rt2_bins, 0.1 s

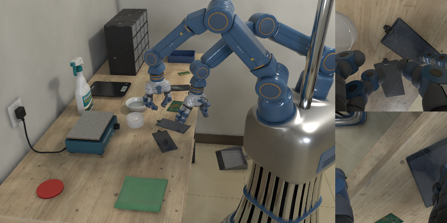R 289 347 35, 1 13 -99, 9 99 14, 115, tips 0 -72 116, 15 70 117, -15 70 117. L 368 472 110, -1 -3 -100, -43 -90 3, 26, tips 0 19 116, 15 -42 117, -15 -18 117. Camera -649 1145 784, 71 -50 -51, -59 -81 -3

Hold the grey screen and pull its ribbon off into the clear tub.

0 128 128 128 128 128 128 0 128 128 128 128 128 128 128 128 128 129 125 123 128 128 111 209 128 128 128 128 131 128 128 128 128
